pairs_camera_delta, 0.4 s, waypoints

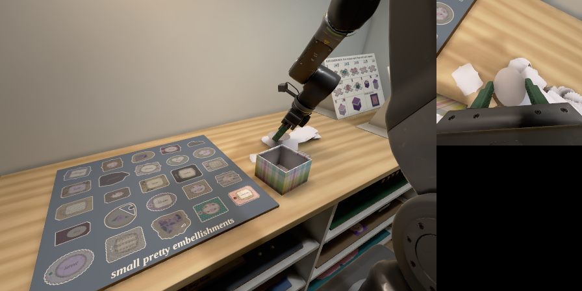R 223 -46 764, -34 60 72, 51 -52 68, 62. Base. Camera 403, -1 -87 -49

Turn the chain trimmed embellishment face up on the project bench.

position x=-38 y=-21 z=+8 rotation rx=-10.5 ry=-4.6 rz=-29.7 grip=-2 | base forward=+0 left=+0 turn_left=+0.0
